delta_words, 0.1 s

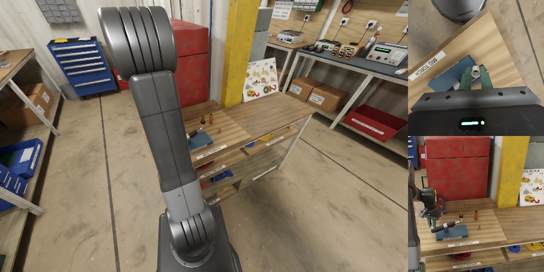R -150 544 544, 0 100 0, -100 0 0, 18. Camera 1524, 0 69 73, 100 0 0

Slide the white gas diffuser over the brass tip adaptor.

R right 28 up 38 away 23 tipaway 0 close 18
